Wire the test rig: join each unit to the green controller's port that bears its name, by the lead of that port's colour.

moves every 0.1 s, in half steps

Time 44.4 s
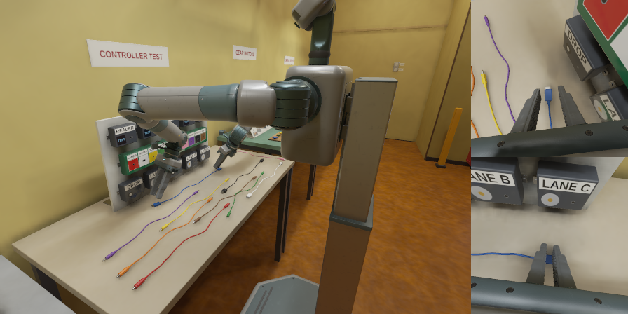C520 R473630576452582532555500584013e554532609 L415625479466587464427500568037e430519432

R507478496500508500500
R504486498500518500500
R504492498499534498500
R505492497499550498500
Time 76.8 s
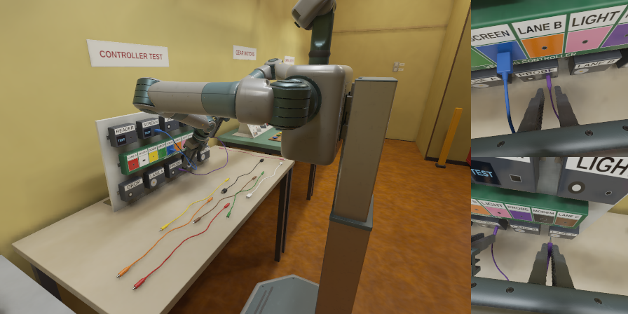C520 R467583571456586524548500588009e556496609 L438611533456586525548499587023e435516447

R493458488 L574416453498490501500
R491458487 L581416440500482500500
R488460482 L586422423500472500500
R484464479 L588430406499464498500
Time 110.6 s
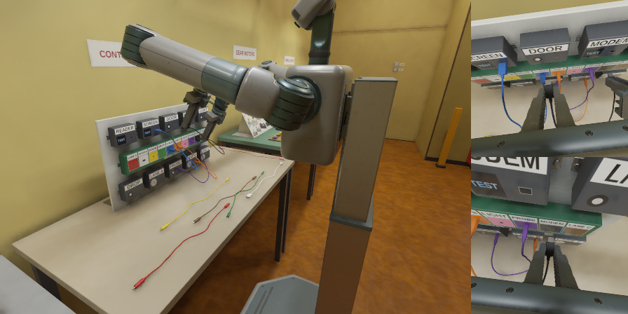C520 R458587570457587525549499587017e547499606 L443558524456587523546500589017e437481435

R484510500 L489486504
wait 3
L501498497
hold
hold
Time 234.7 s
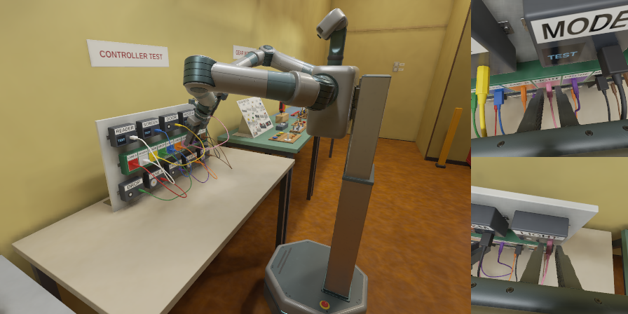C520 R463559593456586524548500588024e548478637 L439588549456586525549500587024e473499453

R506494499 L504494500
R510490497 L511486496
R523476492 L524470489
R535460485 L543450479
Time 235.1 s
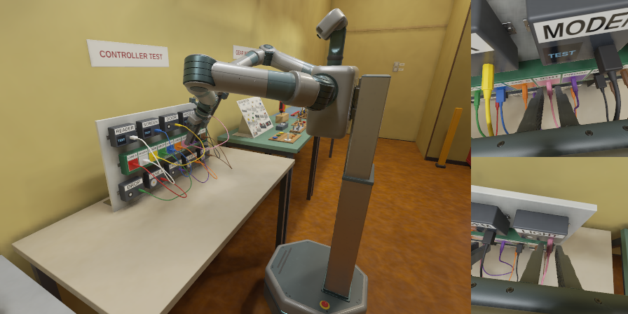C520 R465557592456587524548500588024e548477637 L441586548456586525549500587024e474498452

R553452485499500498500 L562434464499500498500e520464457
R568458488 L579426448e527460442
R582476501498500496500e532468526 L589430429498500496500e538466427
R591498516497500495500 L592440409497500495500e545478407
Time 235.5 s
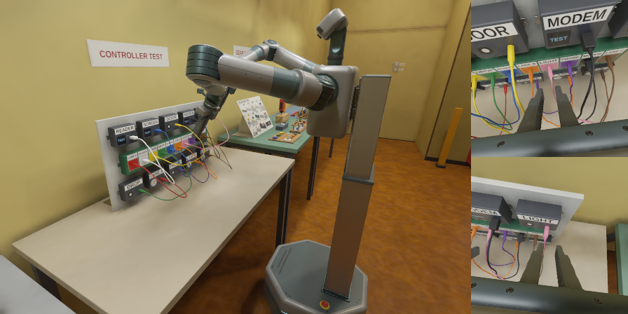C520 R476551590457587524548500588024e553471639 L454574539457587524549500587024e478492443

R599520530496500493500 L583456389496500493500e556494390
R606536540495500491500 L566470371495500491500
R609548545495500491516 L540486360494500489516
R608552548495500491500 L513500352492500490500
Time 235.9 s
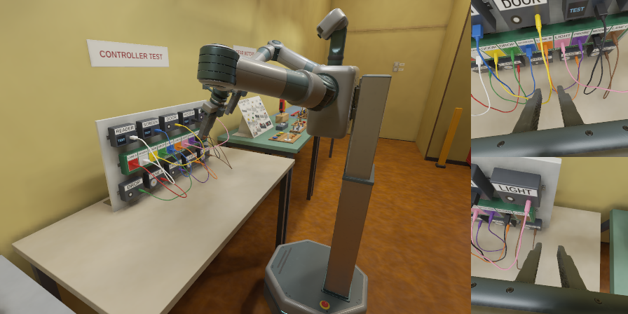C520 R493558597460589521548500588040e561470650 L463569517461589523549499587040e489494421

R606554547497500490500 L489510351493500492500
R604554548497502490500 L471518352493500492500
R602552549e549528560 L459522354496498493500
R602554549497500495500e553528560 L451526356496498493500
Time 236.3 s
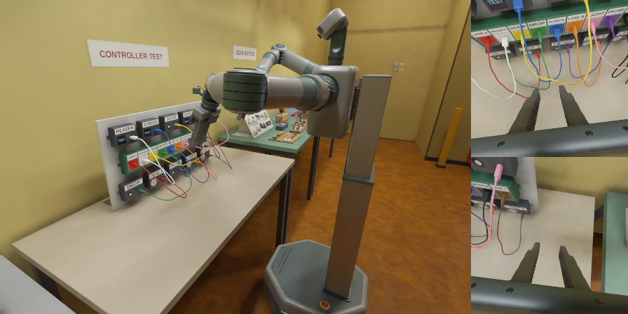C520 R510567605464591520548500588040e569475661 L457572492465591520549499587040e506507400

R599554548497500495500 L450528359
R597552548497500495500 L451526365495498496500
R584544541 L458522382
R563532532500500496500 L468516408
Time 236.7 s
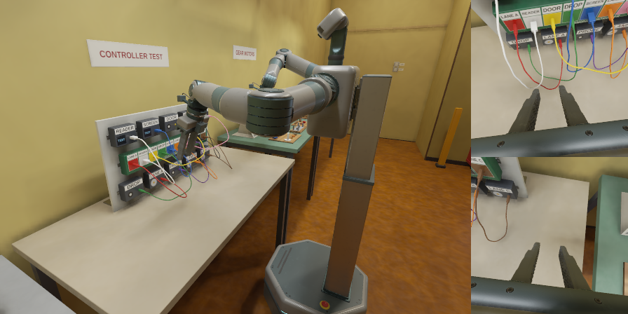C520 R524575611466592518548500588040e579481671 L450576472467592519548499587040e520518389

R541522521 L479510441
R522510511 L490504469
L498500488498500501500
hold
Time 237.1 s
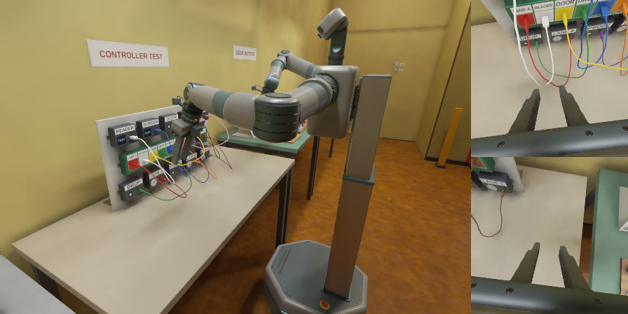C520 R529577614467593518548500588040e582483673 L447578464467593519548500588040e524520387

hold
hold
hold
hold
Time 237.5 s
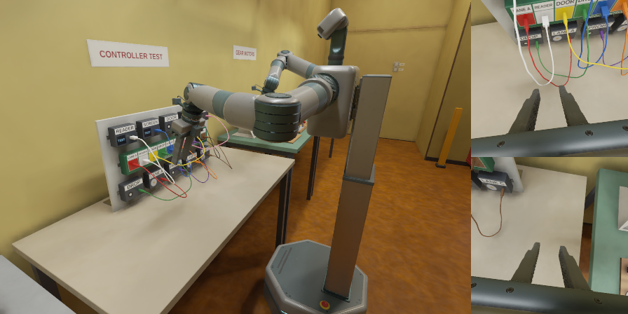C520 R529577614467593518548499588040e582483673 L447578464467593518548500588040e524520387

hold
hold
hold
hold
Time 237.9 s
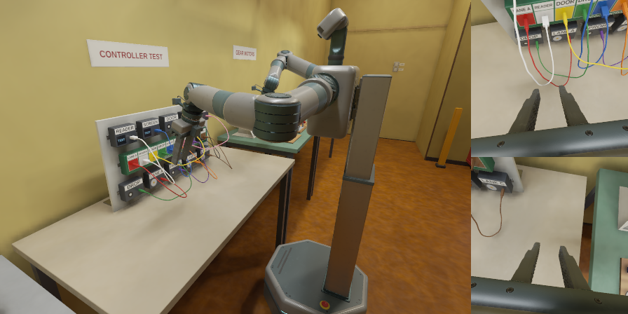C520 R529577614467593518548499588040e582483673 L447578464467593518548500588040e524520387

done
